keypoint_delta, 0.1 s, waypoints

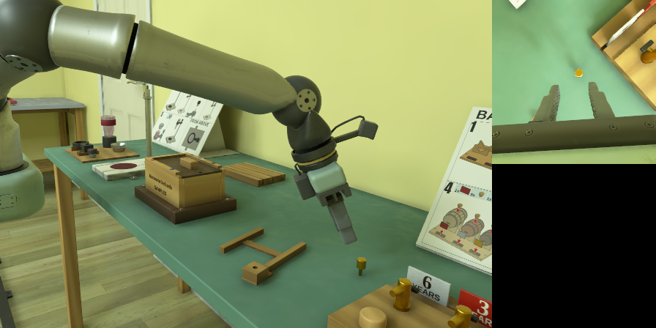R 168 254 594, 41 91 1, 1 0 -100, 40. Camera 332, 1 24 97, 100 -3 0

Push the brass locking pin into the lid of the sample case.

R509507496501500499500499499
